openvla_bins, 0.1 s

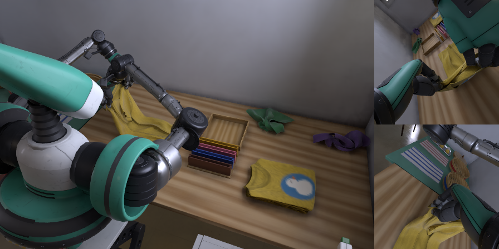R -317 -77 1144, 3 76 65, -93 -21 30, 0, tips 14 39 124, 22 53 126, 2 50 125, -12 47 122, -27 49 109. L -262 -168 1244, 3 76 64, -93 -22 30, 0, tips 16 -39 125, 22 -50 126, 5 -50 125, -12 -47 122, -27 -49 109. Base. Camera 1680, -3 -76 -65

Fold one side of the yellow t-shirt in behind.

134 129 127 128 128 128 0 128 128 128 128 128 128 128 128 128 128 128 128 128 128 128 133 130 126 128 128 128 0 128 128 128 128 128 128 128 128 128 128 128 128 128 128 128 128 128 128
